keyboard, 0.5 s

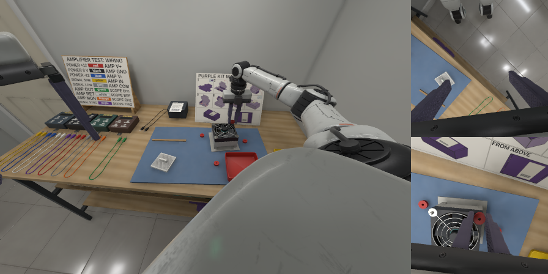R 147 442 606, 0 100 0, 100 0 3, 25. L -280 186 161, 0 100 0, -69 0 -73, 128. Base. Head -47 43. Camera 549, 0 68 73, 100 0 0

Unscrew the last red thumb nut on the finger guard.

R> d1 q5 z15
